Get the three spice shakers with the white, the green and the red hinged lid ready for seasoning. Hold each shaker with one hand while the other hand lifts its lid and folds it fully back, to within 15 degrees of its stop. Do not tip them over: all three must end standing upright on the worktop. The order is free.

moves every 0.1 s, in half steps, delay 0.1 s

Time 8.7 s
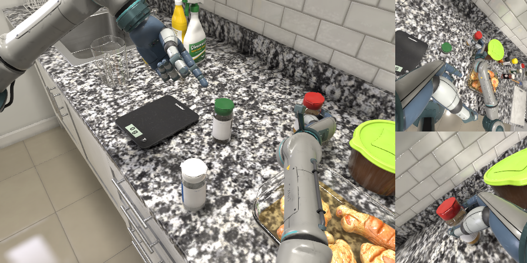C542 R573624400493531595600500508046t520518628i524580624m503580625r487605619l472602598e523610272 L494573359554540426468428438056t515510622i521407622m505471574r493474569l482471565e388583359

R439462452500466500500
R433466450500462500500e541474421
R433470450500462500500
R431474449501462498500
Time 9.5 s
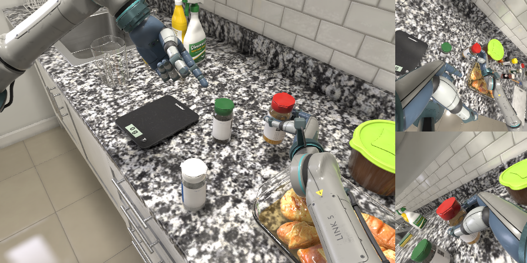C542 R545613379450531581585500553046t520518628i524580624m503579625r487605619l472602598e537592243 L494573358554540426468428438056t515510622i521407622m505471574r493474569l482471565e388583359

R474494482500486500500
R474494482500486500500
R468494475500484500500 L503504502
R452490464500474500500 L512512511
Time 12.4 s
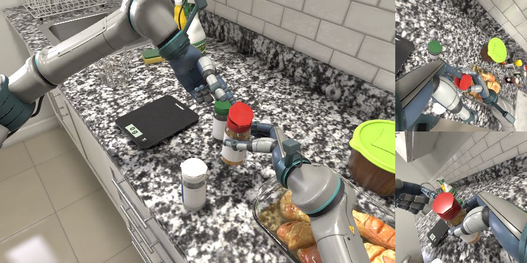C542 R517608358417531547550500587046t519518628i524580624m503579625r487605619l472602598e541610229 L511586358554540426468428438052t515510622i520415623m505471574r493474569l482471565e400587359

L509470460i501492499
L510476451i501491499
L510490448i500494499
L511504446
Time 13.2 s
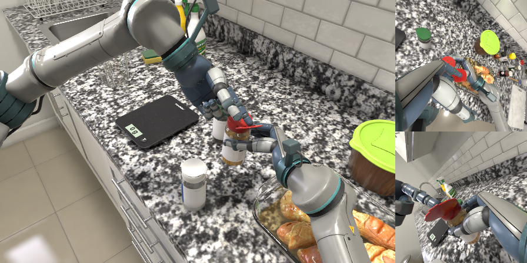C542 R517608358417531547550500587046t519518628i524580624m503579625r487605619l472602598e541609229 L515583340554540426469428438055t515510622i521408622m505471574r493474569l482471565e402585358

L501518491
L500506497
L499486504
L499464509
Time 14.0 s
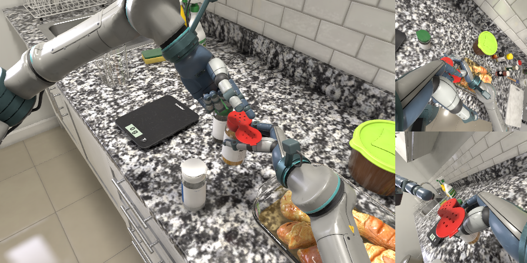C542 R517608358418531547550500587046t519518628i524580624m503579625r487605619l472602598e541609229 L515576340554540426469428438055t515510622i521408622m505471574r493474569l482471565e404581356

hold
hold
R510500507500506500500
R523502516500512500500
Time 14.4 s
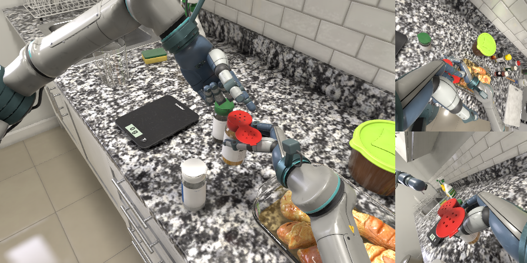C542 R517608358418531547550500587046t519518628i524580624m503579625r487605619l472602598e541609229 L515574341554540426469428438055t515510622i521408622m505471574r493474569l482471565e404580356

R541504529500520500500
R557506540500528500500 L500500500
R565510546500534500500e496462527
R564510548500536500500
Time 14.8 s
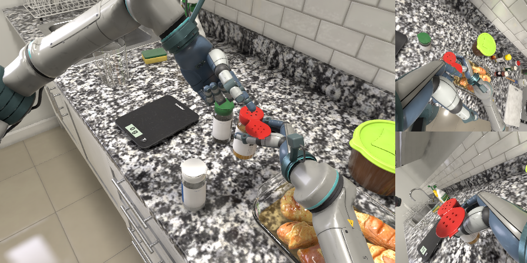C542 R526609365425531559562501578046t519518628i524580624m503579625r487605619l472602598e541607231 L515574341554540426469428438055t515510622i521408622m505471574r493474569l482471565e404580356

R554508541501532498500
R545508534501526498500
R540510530500522500500
R535508527500518500500e483456534
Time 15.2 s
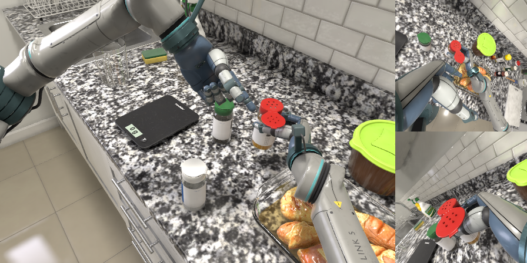C542 R539611375441531575579500562046t519518628i524580624m503579625r487605619l472602598e539596238 L515574341554540426469428438055t515510622i521408622m505471574r493474569l482471565e404580356

R531506522500516500500e497506522
R531506519500516500500e504534515
R533506519500516500500
R528506520500514500500
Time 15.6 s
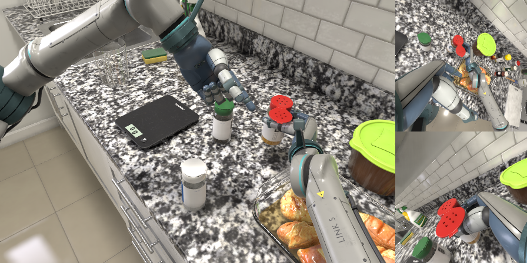C542 R546613380451531582586500551046t519518628i524580624m503579625r487605619l472602598e537595243 L515574341554540426469428438055t515510622i521408622m505471574r493474569l482471565e404580356

R528508522500516500500
R546514532500524500500
R561522545500532500500
R567530550500536500500
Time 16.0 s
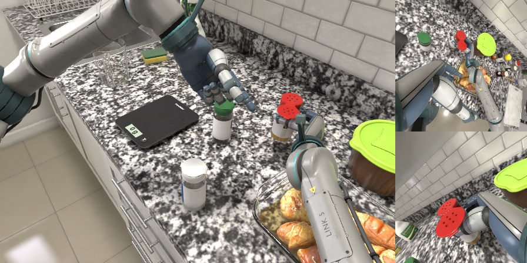C542 R554615386463531587592500539046t519518628i524580624m503579625r487605619l472602598e536601249 L515574341554540426469428438055t515510622i521408622m505471574r493474569l482471565e404580356

R565534551500536500500
R560534547500534500500
R552534541500530500500
R541534532500524500500
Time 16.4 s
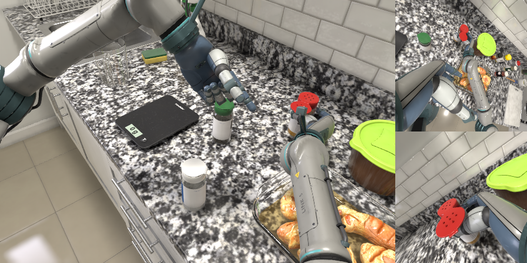C542 R569622397486531594599500515046t519518628i524580624m503579625r487605619l472602598e529608265 L515574341554540426469428438055t515510622i521408622m505471574r493474569l482471565e404580356

R527528521500518500500
R515518513500512500500
R507508507
hold
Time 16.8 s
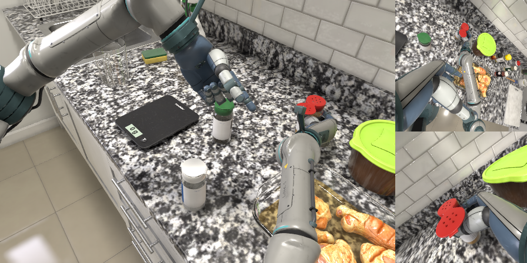C542 R577628402499531595600500501046t519518628i524580624m503579625r487605619l472602598e518612277 L515574341554540426469428438055t515510622i521408622m505471574r493474569l482471565e404580356

R500500500500502500500
hold
R500500500
Rt501526496i499489500m501489498 L499500502
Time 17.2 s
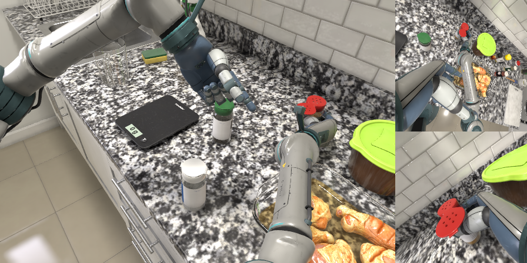C542 R577628403500531595600500500046t519518628i524580624m503579625r487605619l472602598e517612278 L515574341554540426469428438055t515510622i521408622m505471574r493474569l482471565e404580356

Rt500509499i500496500m500496499 L487504511496494502500
Rt499500500i500501500m500501500 L473508520494486505500
Rt500501500i500503500m500503500 L453512535491476509500
Rt500502500i500505500m500506500 L437516548487470511500
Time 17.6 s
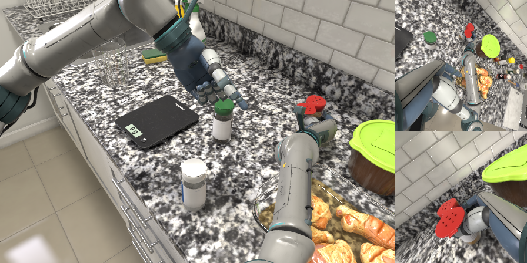C542 R577628403500531595600500500050t519516628i525581624m503580625r487605619l472602598e517612278 L511576344559539429475425438055t515510622i521408622m505471574r493474569l482471565e401581357

Rt498488498i499520496m500521497 L430518554487468511500
Rt496477496i499524494m501527497 L433518553487466511500
R499498492t496475495i497518495m501520498 L434518551487466511500
R495496482t497484496i498506498m501508499 L434518551486468510500
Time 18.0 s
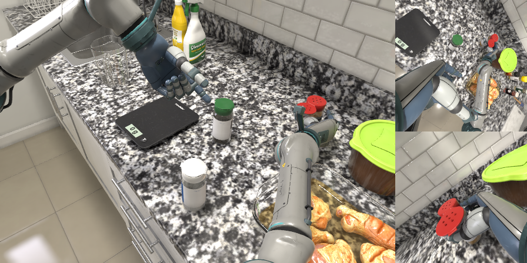C542 R577628403500531595600500500085t517503626i524602620m503603623r487605619l472602598e517612278 L496579356572538442497418443055t515510622i521408622m505471574r493474569l482471565e387583359

R491492464i498499500 L433520550487466508500
R483488448t499497499m500498500 L433518550489466509500
R471480433500498500500 L445514540490472507500e462516498
R461474423500496500500 L462510529494478505500
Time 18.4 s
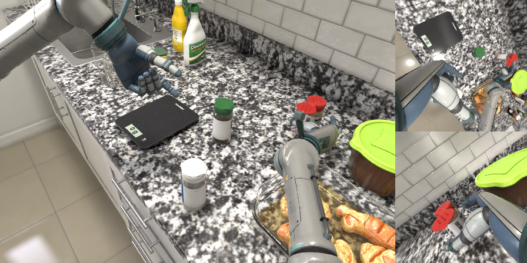C542 R574626393500531595600500500093t515491622i521603619m504606623r487605619l472602598e528610267 L482583368583538458515414452055t515510622i521408622m505471574r493474569l482471565e374586358

R449468427500492500500 L481506516498488503500
R437466433500488500500t500499500e532482413 L494502505499496502500
R427466444497478500500
R422468457496468499500
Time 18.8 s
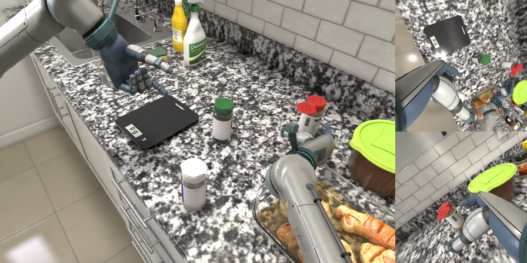C542 R562620378494531595600500506093t515490622i521603619m504605623r487605619l472602598e537605247 L478585371585538464521413456055t515510622i521408622m505471574r493474569l482471565e370588358

R417472478496460499500 L500500500
R416482504494458501500
R414498532493456500500
R415514550494454498500e490488539
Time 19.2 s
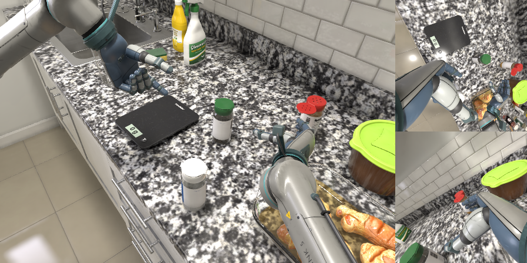C542 R543615375468535588594500534093t515490622i521603619m504605623r487605619l472602598e539600237 L478585371585538464521413456055t515510622i521408622m505471574r493474569l482471565e370588358

R426530553497456498500
R438542547498462499500
R458534532501472498500
R477524515501484498500
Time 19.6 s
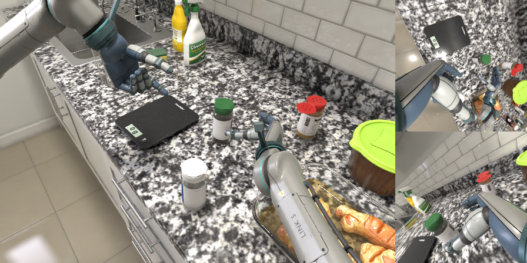C542 R526623385444538574580501561093t515490622i521603619m504605623r487605619l472602598e536597247 L478585371585538464521413456055t515510622i521408622m505471574r493474569l482471565e371588358

R489512505500492500500
hold
hold
hold
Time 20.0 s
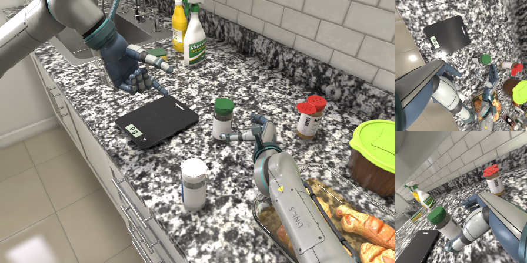C542 R524625386440537571576500565093t515490622i521603619m504605623r487605619l472602598e534594251 L478585371585538464521413456055t515510622i521408622m505471574r493474569l482471565e371588358

R496506512
R487512525
R475518539
R470522545
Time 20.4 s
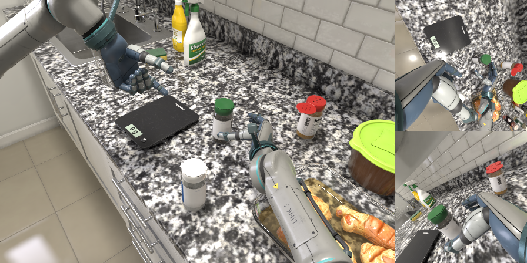C542 R522626389440538570576500565093t515490622i521603619m504605623r487605619l472602598e534595254 L478585371585538464521413456055t515510622i521408622m505471574r493474569l482471565e370588358

R469524544
R470520540
R476514530
R483510520
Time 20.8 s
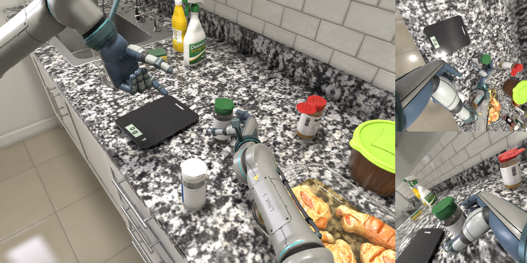C542 R515631399440538570576500565093t515490622i521603619m504605623r487605619l472602598e530602263 L478585371585538464521413456055t515510622i521408622m505471574r493474569l482471565e371588358

R493504510
hold
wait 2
Rt502510500i500492503m500488501
Rt502514501i500483504m500481502
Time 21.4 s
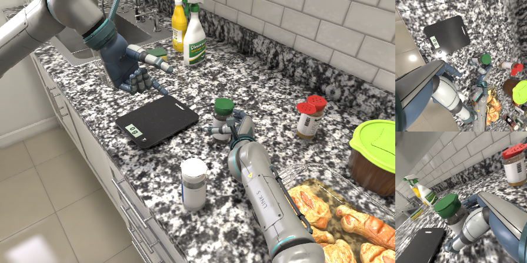C542 R514632400440538571576500565093t515490622i521603619m504605623r487605619l472602598e528604265 L478585371585538464521413456055t515510622i521408622m505471574r493474569l482471565e371588358

Rt503525503i502492502m499483501
Rt504538501i502482502m499484500
Rt504537499i501484501m499485500
Rt503528497i500487501m500486500
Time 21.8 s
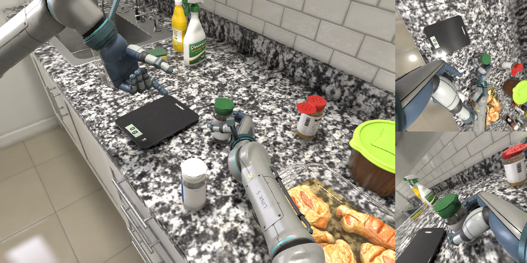C542 R514632400440538571576500565059t518514625i523590622m503586624r487605619l472602598e528604265 L478585371585538464521413456055t515510622i521408622m505471574r493474569l482471565e370588358

Rt502522496i500488500m500487499
Rt501524495i500488500m501486498
hold
Rt501525495
Ri500490500
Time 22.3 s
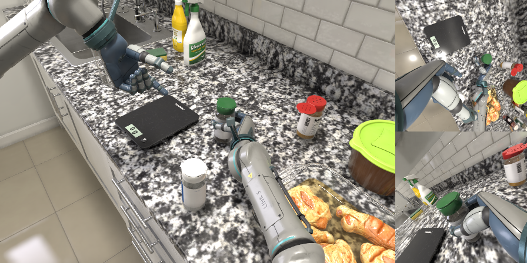C542 R514632400440538571576500565043t520523627i524582623m503580625r487605619l472602598e528604265 L478585371585538464521413456055t515510622i521408622m505471574r493474569l482471565e370588358

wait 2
R498496496
R496490492500496500500
R489484485500490500500 L503502502
R479480478500484500500 L505508506
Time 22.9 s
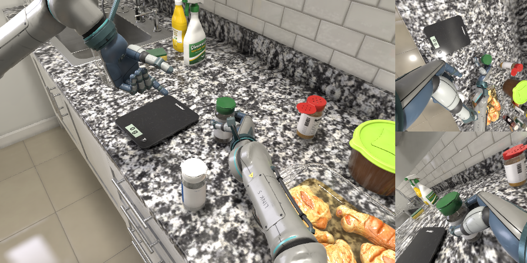C542 R513631399438537569575500566043t520523627i524582623m503580625r487605619l472602598e529603265 L478585372585538464521413456055t515510622i521408622m505471574r493474569l482471565e370588358

R476484468500478500500 L512522518
R477488459500476500500 L518536530
R480494456500474500500 L522542535
R477500457498474499500 L529544532
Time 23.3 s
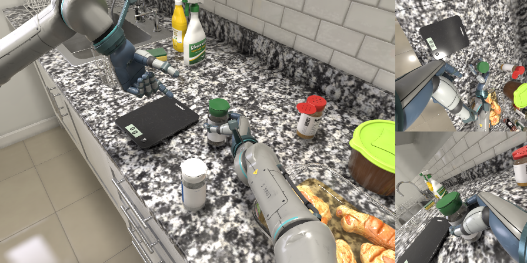C542 R508628392428537559563500577043t520523627i524582623m503580625r487605619l472602598e525585263 L481590376585538464520413456055t515510622i521408622m505471574r493474569l482471565e372590359

R478502462498476499500e490470493 L532546528
R482500470499482502500e492480497 L531544522
R487500484499488502500 L527534517
R495500494 L520526509
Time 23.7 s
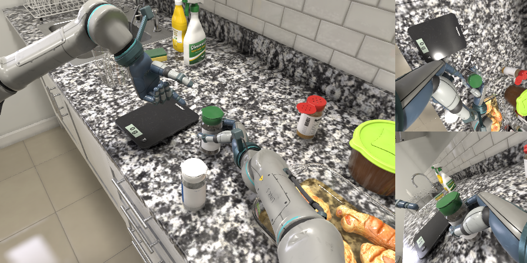C542 R504628384420537547551500586043t520523627i524582623m503580625r487605619l472602598e523579262 L488600382585538464521413456055t515510622i521408622m505471574r493474569l482471565e376592360

L509514504
hold
hold
L500498500
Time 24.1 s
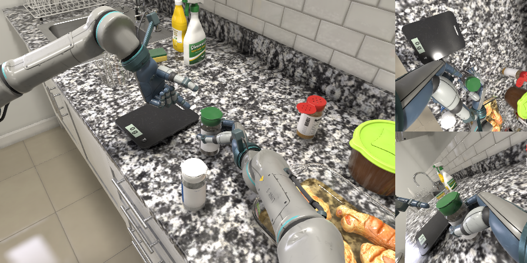C542 R503628383419537546550500587043t520523627i524582623m503580625r487605619l472602598e523578262 L490603383585538464520413456055t515510622i521408622m505471574r493474569l482471565e378593361

hold
L510508497
L523524492
L527528490
L524518490
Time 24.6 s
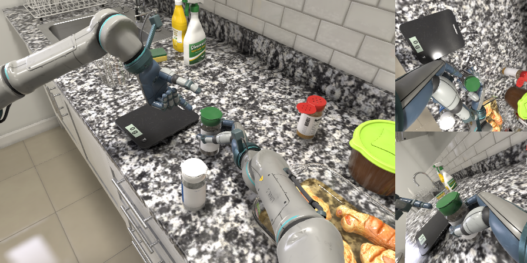C542 R503628383419537546550500587043t520523627i524582623m503580625r487605619l472602598e523578262 L492605382585538464520413456055t515510622i521408622m505471574r493474569l482471565e380594361

L519504491
L513496495
L510490497
L505486496
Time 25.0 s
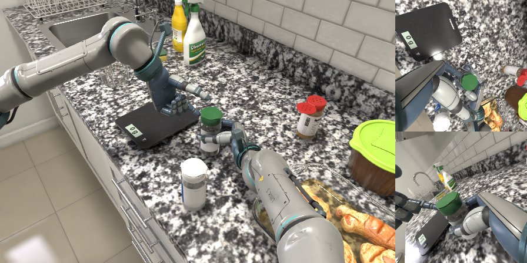C542 R503628383419537546550500587043t520523627i524582623m503580625r487605619l472602598e523578262 L497607380585538464521413456055t515510622i521408622m505471574r493474569l482471565e383594362

L505484496
L504484498
L506482499
L508478496i501503501
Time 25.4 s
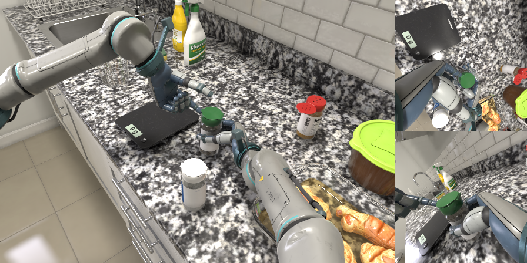C542 R503627383419537546550500587043t520523627i524582623m503580625r487605619l472602598e523578262 L498604380585538464521413456056t515510622i521406622m505471574r493474569l482471565e384593361

L515474493
L522470489i500501500
L532470486i500499500
L542472483
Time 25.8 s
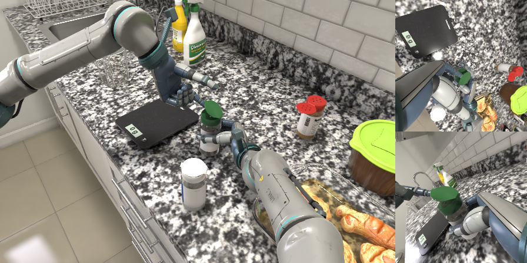C542 R503628383419537546550500587043t520523627i524582623m503580625r487605619l472602598e523578262 L501598378585538464521413456055t515510622i522409622m505471574r493474569l482471565e388590361

L548484480i500499500
L551498477
L547512479
L537524482
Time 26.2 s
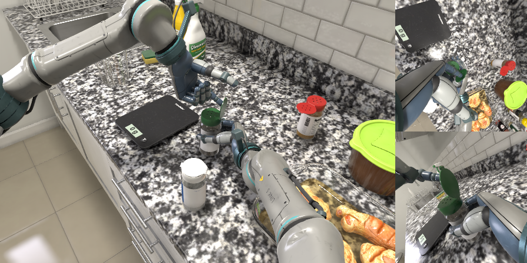C542 R503628383419537546550500587043t520523627i524582623m503580625r487605619l472602598e523578262 L511595374585539464521413456055t515510622i521408622m505471574r493474569l482471565e398586359

L526528487
L517528493
L510522497
L504512498
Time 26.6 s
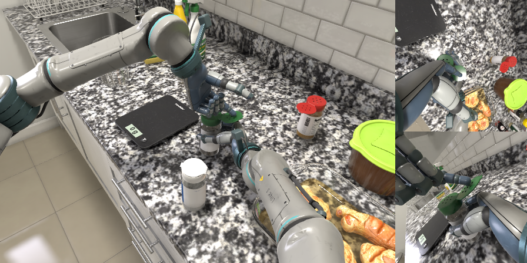C542 R503628383419537546550500587043t520523627i524582623m503580625r487605619l472602598e523578262 L518600371585538464521413456055t515510622i521408622m505471574r493474569l482471565e402588359

L498496499
L493474503
L489452505
L485436507
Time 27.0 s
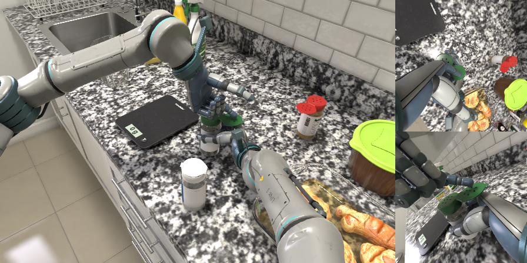C542 R503628383419537546550500587043t520523627i524582623m503580625r487605619l472602598e523578262 L518599371585538464520413456055t515510622i521408622m505471574r493474569l482471565e402588359

L487444505
L492472501
hold
L500500503
